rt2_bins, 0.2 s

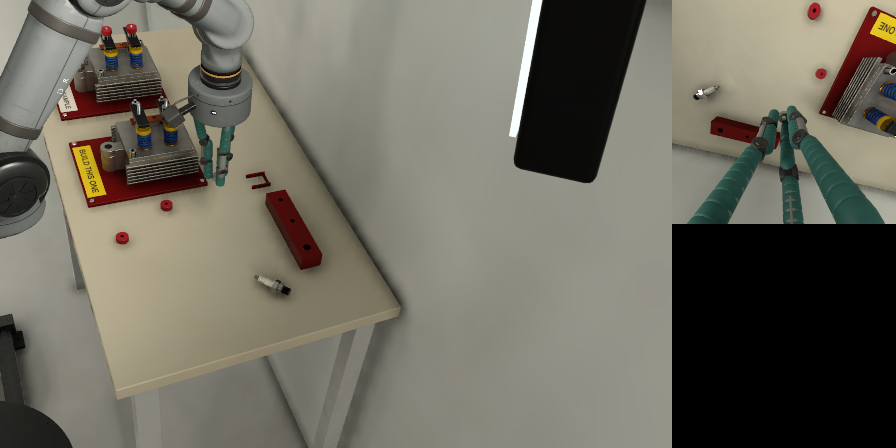R 546 53 977, 0 0 -100, -86 51 0, 16. Base. Camera 224 -830 1808, 40 59 -70, 89 -42 15

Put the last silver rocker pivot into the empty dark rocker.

0 114 160 142 128 128 128 235 128 128 128
